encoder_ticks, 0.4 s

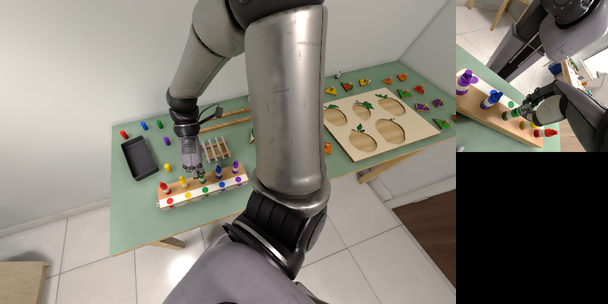R joints 157 16 -4 123 9 -65 -150, 302 -164 128, -4 1 -100, -73 68 3, 5, tips 13 29 104, 20 46 105, 5 47 105, -8 36 47. Torso joints 681. Base. Head -48 58. Camera 96 -53 579, 35 -39 -85, -75 -66 0
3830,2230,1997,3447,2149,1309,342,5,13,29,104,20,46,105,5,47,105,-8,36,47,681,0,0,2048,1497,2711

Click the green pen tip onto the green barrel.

3843,2227,1997,3447,2150,1296,348,0,14,39,101,19,40,103,4,42,103,-8,36,47,681,0,0,2048,1497,2711
